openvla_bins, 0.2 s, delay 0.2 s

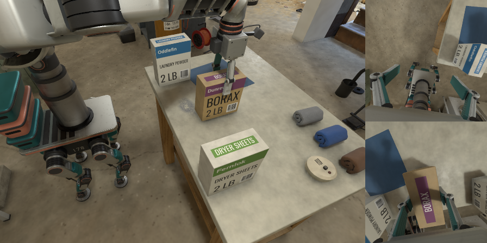R 131 -131 687, 0 68 74, 36 69 -63, 69. L -190 -553 854, 0 67 74, 37 69 -63, 144. Camera 1380, -1 -67 -74

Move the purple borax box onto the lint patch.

128 126 126 128 128 128 115 128 128 128 128 128 128 255
